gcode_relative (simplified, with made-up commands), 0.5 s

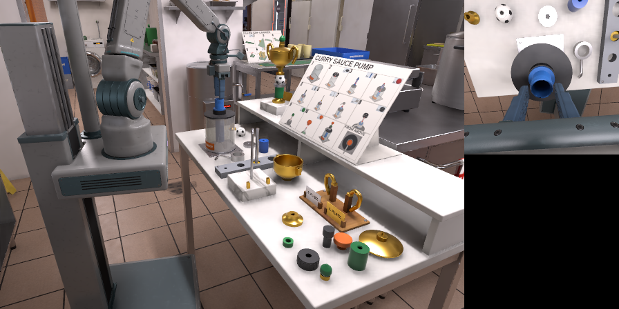R 387 283 235, 0 0 -100, 23 -97 0, 38. Base. Camera 211 -935 527, 17 90 -41, 98 -18 0

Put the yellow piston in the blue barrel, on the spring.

G91 G1 X28.7 Y-56.9 Z43.1 A-0.1 B0.1 C-0.1 S26.7
